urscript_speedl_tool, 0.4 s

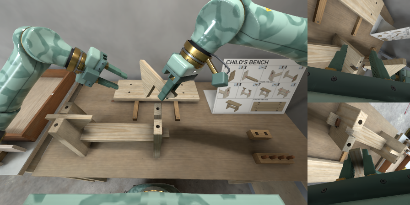R 34 257 229, -45 88 -13, -64 -42 -64, 17. L -126 277 315, 69 70 19, 68 -71 18, 48. Base. Head 0 52. Camera 1328, 0 79 61, 100 0 0

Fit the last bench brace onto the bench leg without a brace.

speedl(in_tool([0.034, -0.005, 0.027, 0.32, 0.22, -0.58]), a=5) # right
rq_move(255) # right
speedl(in_tool([0.003, -0.012, 0.001, 0.00, 0.00, 0.00]), a=5) # left
rq_move(143) # left
set_base([0.000, 0.000, 0.000])
set_head([0.00, 0.00])
